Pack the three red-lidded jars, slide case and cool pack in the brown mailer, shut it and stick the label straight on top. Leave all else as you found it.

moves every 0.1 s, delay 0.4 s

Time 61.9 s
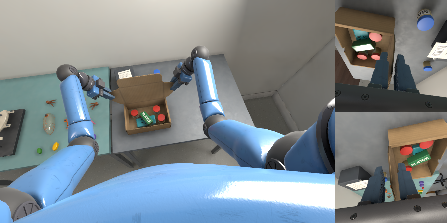C564 R507680375451587491518500402015e547639301 L432680361549587509482500598006e430639281

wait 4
L500498500
hold
hold
R500500499
hold
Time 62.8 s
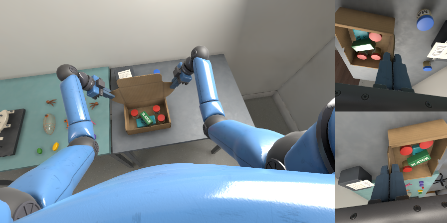C564 R507680375451587491518500402006e547639301 L432680361549587509482500598006e430639281

R500500499500501500500 L500499499500499500500
R500500497500506500500 L501499497500493500500
R500499494500513500500 L502499495500487500500
R500499491500520500500 L503499492500480500500
R499500489500525500500 L505499490500475500500
R498500488500528500500 L506499489500473500500
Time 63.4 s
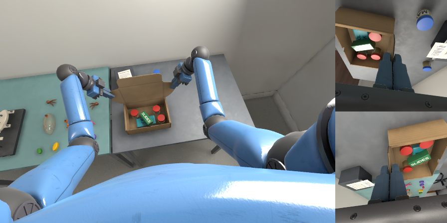C564 R507680374450587494512500401006e547640300 L432680360548587513475500597006e431639279

R496500488500528500500 L508500490500472500500
R494500489500527500500 L509500492500472500500
R493500490500528500500 L510500493500472500500
R493500491500528500500 L511500494500472500500
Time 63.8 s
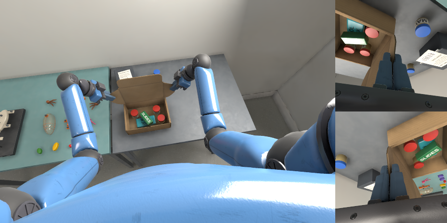C564 R507680370452587513474500404006e548646287 L433680357540587529441500581006e435646268

R492500491500527500500 L511500495500473500500
R491500491500527500500 L511500495500473499500
R491500492501528500500 L511500496500472500500
R491500494501528500500 L512499497500472500500
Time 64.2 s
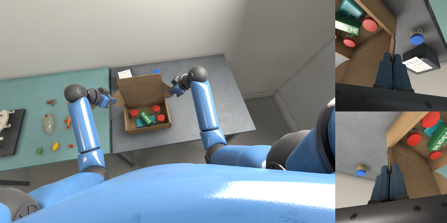C564 R505680366462587531437500423006e548650274 L437680354524587543413500549006e442650255

R490500494501528501500 L512500498501473500500
R490501493503527502500 L512501497504473500500
R491504491507525502500 L512503494508475500500
R495508487513519504500 L510507489515481501500
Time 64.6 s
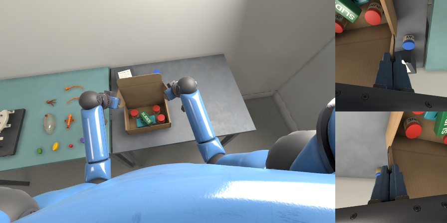C564 R502680363476587544413501450006e548651267 L441680352507587549401500515006e445651247

R499513483519511505500 L508511484521489502500
R502517481524505505500 L505516481524496504500
R503519482526501504500 L504518482525499505500
R503518486522498503500 L503517486522501505500
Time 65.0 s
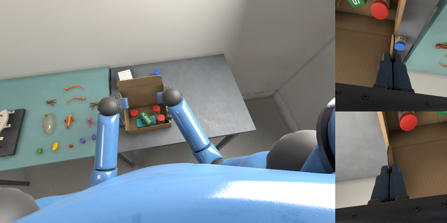C564 R499682359491580560401500485006e550651260 L445681350488580559402501479006e447651237

R502516491517498503500 L502515491517502504500
R502514493515498502500 L501514492515502504500
R501514493514499501500 L501514493514501504500
R501513494512499501500 L502513493512501503500
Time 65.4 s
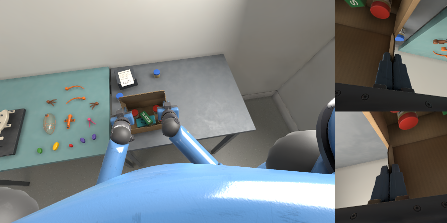C564 R500689352488550586401498488006e562650247 L446688342481550584403503476006e442649217

R501511495510499501500 L502511495510501502500
R501507497506499501500 L502507497506501502500
hold
L500501500500500500500
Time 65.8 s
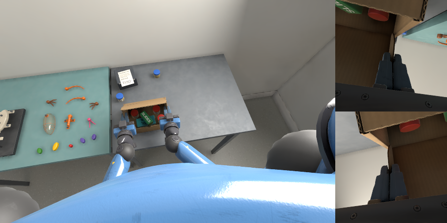C564 R501694348485531594401498485006e567650244 L447693339480531593402503478006e440648212

hold
hold
R500500500500500500516
hold
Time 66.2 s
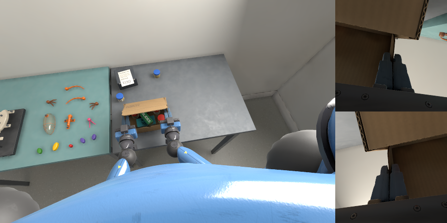C564 R501695348484528595401497484006e567650244 L447694338481527594402503479006e440648212

hold
hold
hold
hold
R500500499
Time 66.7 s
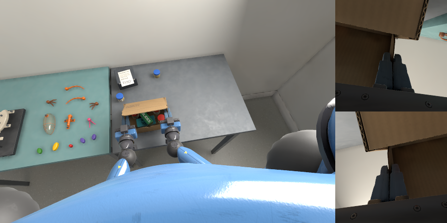C564 R501695348484528595401497484020e567650244 L447695338481527594402503479006e440648212

R501498494 L501500500
R503496487500500499500
R506492475500499497500
R510487466498498495500
R514482465490500490500
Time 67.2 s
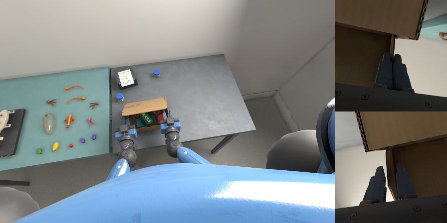C564 R501694346484528595401498484022e568649244 L447695338481527594402503479006e440648212

R516479468482502484524
R509475474481497479500
R498471482483488476500
R489469491486481475500
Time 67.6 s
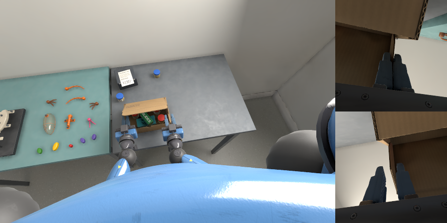C564 R505689334486535593402505484022e579646241 L447695338481527594402503479006e439648212

R482468497490477475500
R479468500491475475500
R479467501491474476500
R479469503492474476500
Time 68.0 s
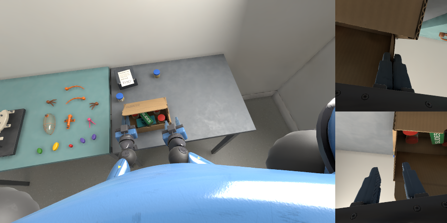C564 R505677325491561579412532465046e581646241 L447695338481528594402503479006e439648212

R477473505492474476500
R470482513493474477500
R463494524495475480500
R458504531497477482500
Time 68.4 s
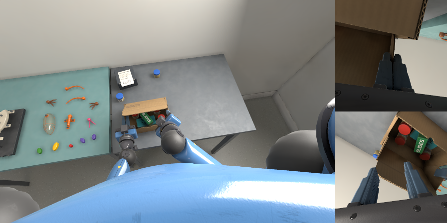C564 R496663325487575565448551432046e566650248 L447694338481528594402503479006e439648212

R456510534498478484500
R466515523497483488500
R479520506497490494500
R487530496499495499500
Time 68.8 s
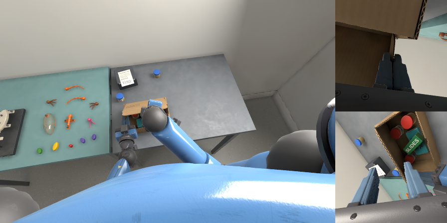C564 R479660336490584554499554416046e544651263 L448694338481528594402503479006e439648212

R492535493
R498532494504501502500
R500524496505501503500 L502496500501503500515
R501516498
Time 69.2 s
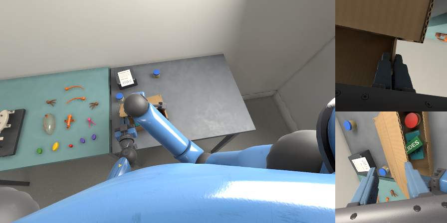C564 R471668338492587548517549414046e535649269 L446695338478528593403503477007e439648213

R501510499502500501500
R501504500
hold
L501499497
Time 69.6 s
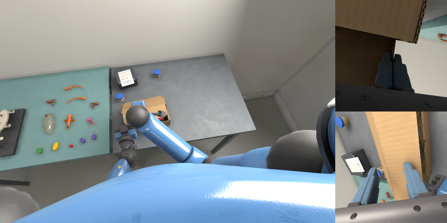C564 R471676336491585551516552416046e540650265 L447695338480527594402503479010e440648212

L502497489
L500494479498500501500
L495491470495498501500
L488492475492497500500
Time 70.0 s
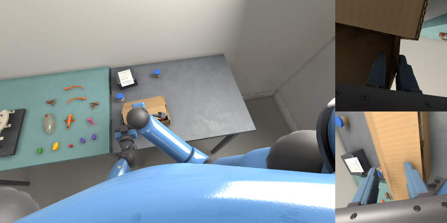C564 R471677336491585552516553417046e541650264 L448694337481527594402503480021e439647211

L482495491489497499500
L480496502487497498500
L480496505486497497500
L483496507486500497500
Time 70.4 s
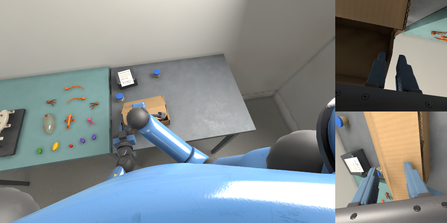C564 R471677337491585552516553417046e541650265 L445691327479534592403501477021e435644202

L490496510488505498500
L495495513489509498500
L497494514489511498500
L498495516488513498478
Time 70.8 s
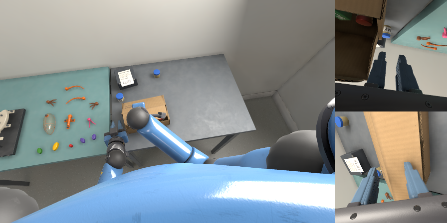C564 R471677336491585552516553417046e540650264 L436689329479554581403499475021e443644202

L500498523487520500500
L501501531487528502500
L503504537488534503500
L505506540489538503500
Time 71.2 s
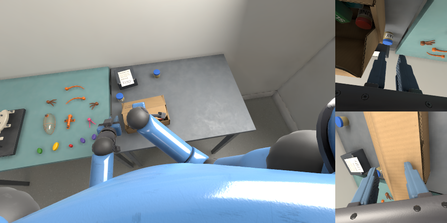C564 R471677337491585552516553417046e540650265 L435687335492566575401499490021e450648212

L508507540489540504500
L512510538490540504500
L521515536492539505500
L532520534494539506500
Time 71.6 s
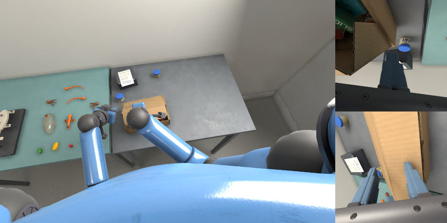C564 R471677336491585552516553417046e540650264 L436689350521579558407497538000e446651240

L538522528496536506500
L537523523497531505500
L536523517498525504500
L535523508499517503500
